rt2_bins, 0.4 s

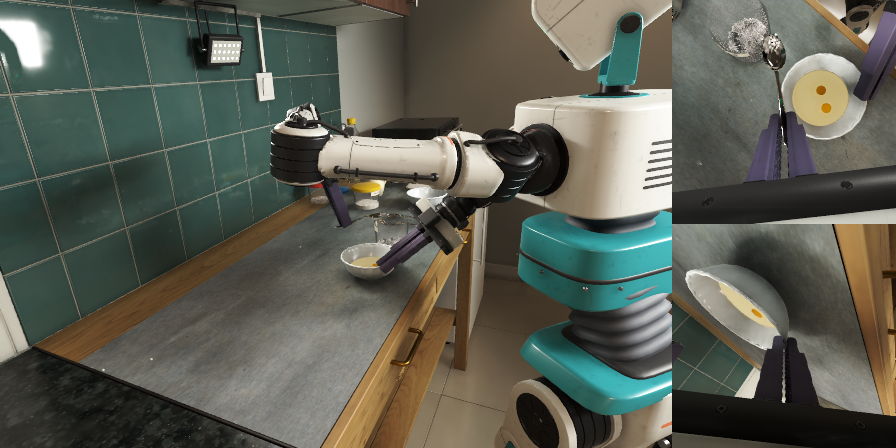R 290 332 50, 18 79 -59, -91 -9 -40, 5. L 422 375 123, 2 -31 -95, -100 -9 0, 8. Camera -477 681 456, 90 -28 -34, -32 -94 -6

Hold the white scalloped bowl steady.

0 128 128 128 128 128 128 255 113 161 111 124 128 79 255
